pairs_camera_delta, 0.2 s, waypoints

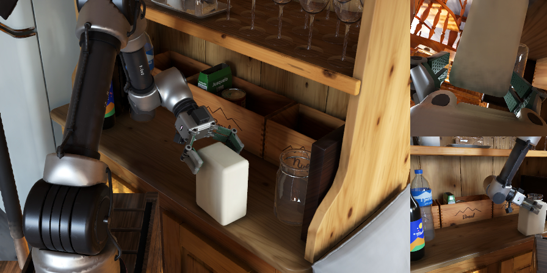R 35 58 1309, 52 77 -37, 81 -29 52, 112. Camera 868, 0 -86 -51

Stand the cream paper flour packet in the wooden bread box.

position x=+0 y=+1 z=-1 rotation rx=+0.4 ry=+0.1 rz=-0.2 grip=-40
